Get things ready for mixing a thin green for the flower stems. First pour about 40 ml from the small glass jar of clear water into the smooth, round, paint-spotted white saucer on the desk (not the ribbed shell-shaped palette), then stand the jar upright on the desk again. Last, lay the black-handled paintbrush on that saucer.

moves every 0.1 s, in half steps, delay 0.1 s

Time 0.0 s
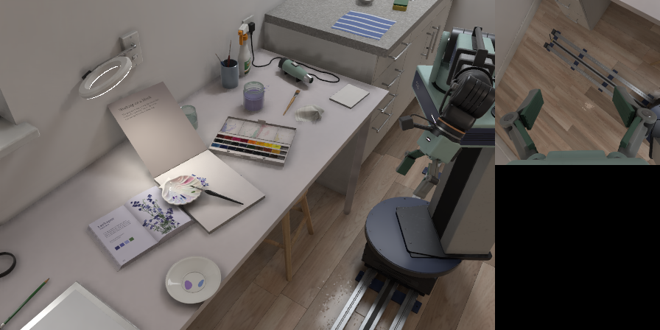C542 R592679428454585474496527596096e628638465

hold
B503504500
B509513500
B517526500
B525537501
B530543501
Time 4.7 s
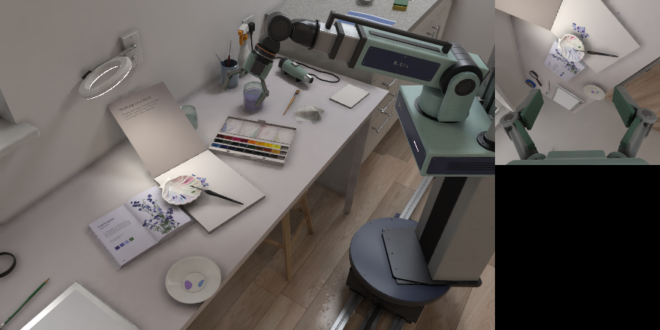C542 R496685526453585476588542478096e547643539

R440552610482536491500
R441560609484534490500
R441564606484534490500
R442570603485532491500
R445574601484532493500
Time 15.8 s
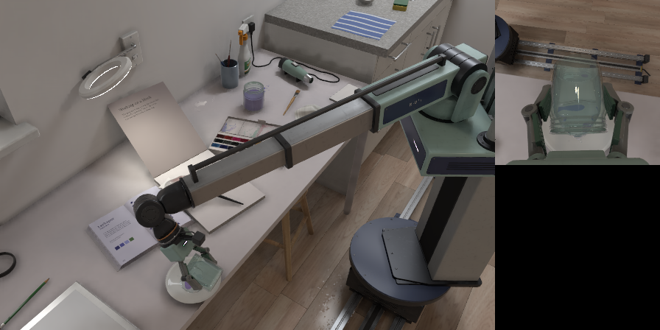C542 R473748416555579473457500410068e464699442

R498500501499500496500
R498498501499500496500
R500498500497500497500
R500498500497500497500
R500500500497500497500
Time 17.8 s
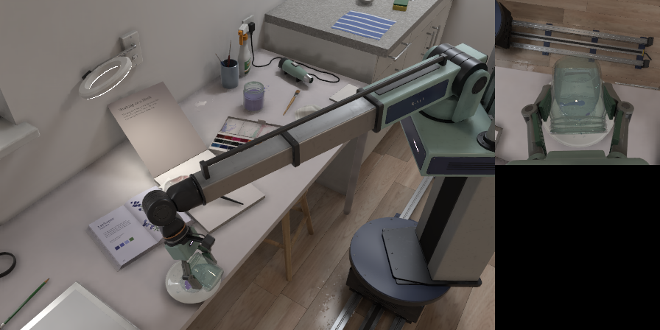C542 R473747416539590481457500410068e471694439

R500492500517500537500
R503492500517500537500
R503492500519500536500
R504492499519500536500
R505490496519500536500
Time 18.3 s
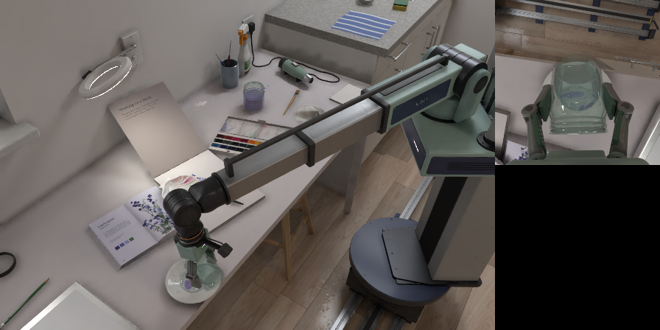C542 R473745417513599494457500410068e485687434

R507490497517500537500
R509490495515500534500
R509490495513500528500
R507492497511500520500
R504496499506500511500
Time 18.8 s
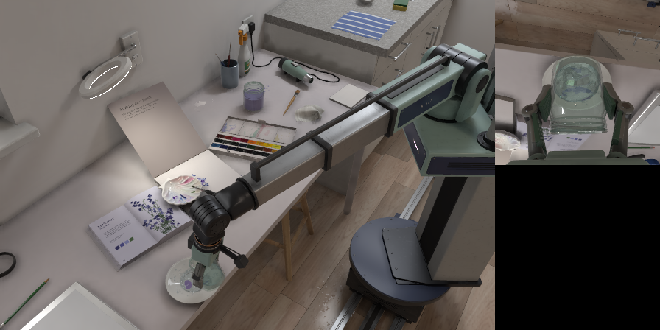C542 R474744416489599505456500410068e501685427

R502498499
hold
hold
hold
hold
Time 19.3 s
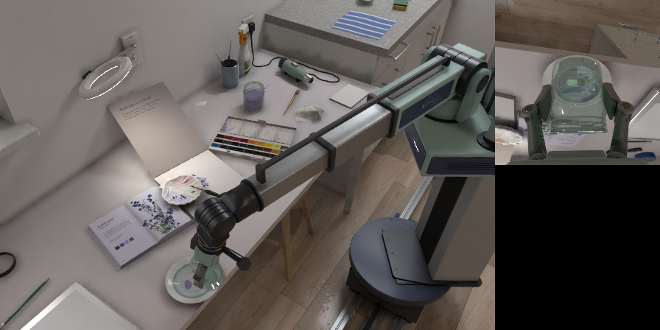C542 R475744416485599507456500410068e503685426

hold
hold
hold
hold
hold
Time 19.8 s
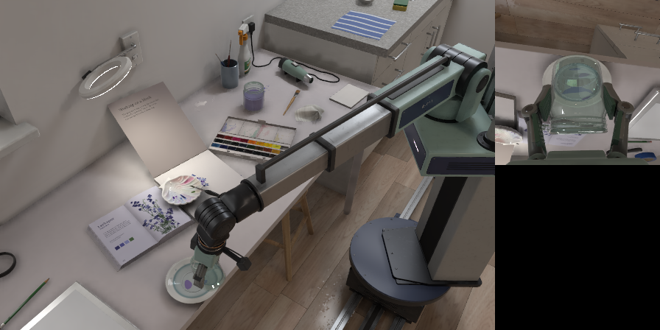C542 R475744416485599507456500410068e503685426

hold
hold
hold
hold
hold
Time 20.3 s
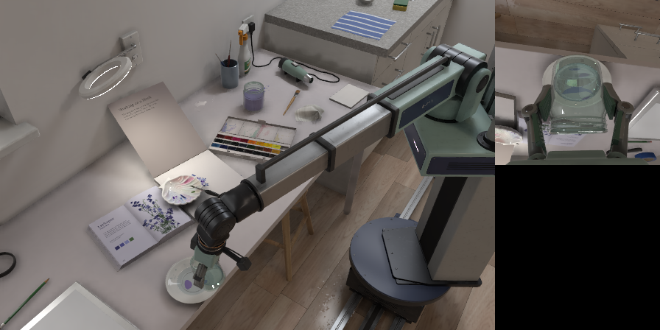C542 R475744416485599507456500410068e503685426

hold
hold
hold
hold
hold
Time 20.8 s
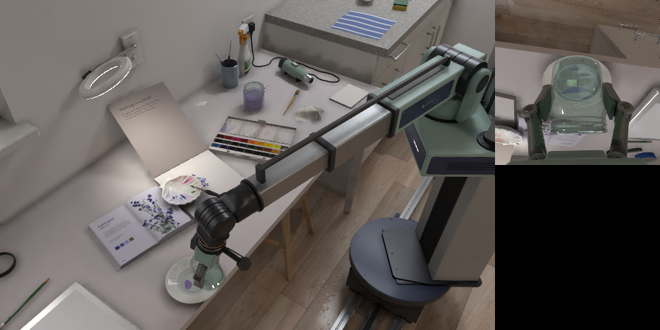C542 R475744416485599507456500410068e503685426

R483498501503498503500
R463496502503496507500
R433496500506492513500
R409494499507490518500
R386494499510486522500
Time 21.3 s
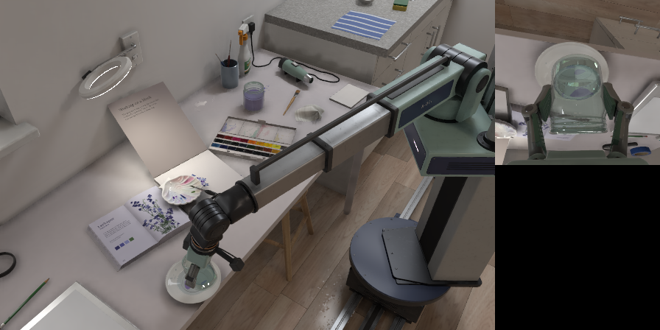C542 R467743416480597509459500409068e500686425

R372492500511486527500
R368492501510484528500
R365492501510484528500
R372500500508484527500
R383510499507486525500
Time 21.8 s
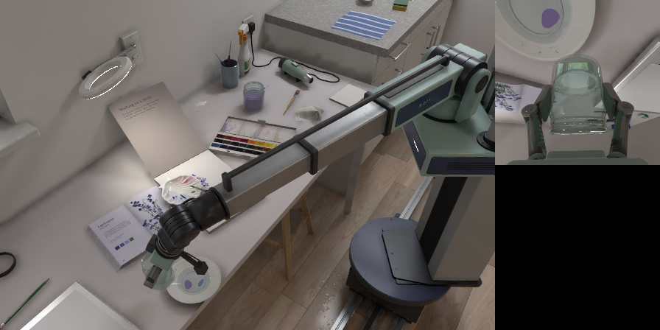C542 R443742415463592512468500405068e485688422

R410532500505490519500
R437550502
R464558500
R482552499500498503500
R493542501
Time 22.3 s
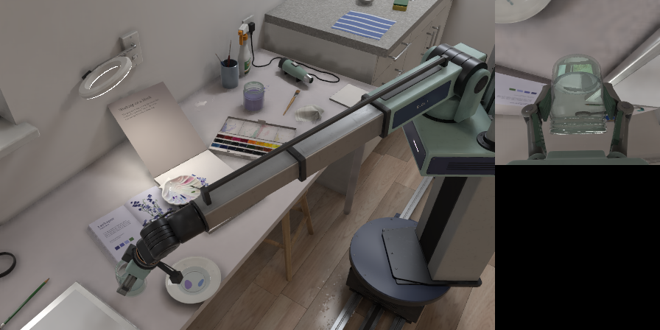C542 R424751415451586513475500403068e473697421

R497532500501500502528
R498518501500500500500
hold
hold
hold
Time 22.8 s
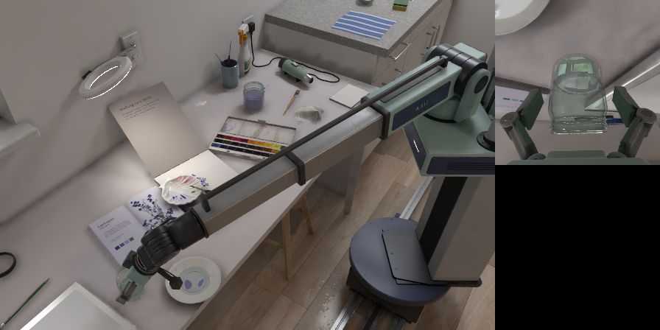C542 R423756415450586512475500403096e472703421

hold
hold
hold
R509486498
R519468495
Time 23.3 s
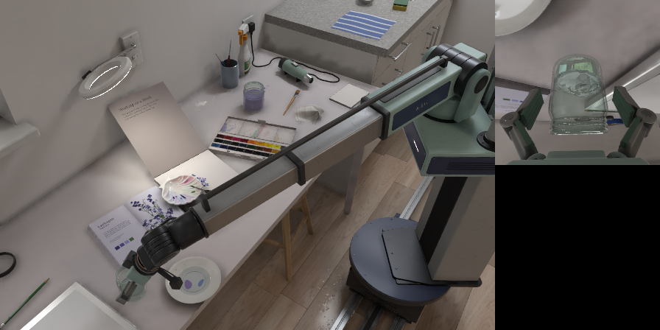C542 R423756415450586512475500403096e472703421

R532444489
R544428491
R548426502
R552434523
R553448553
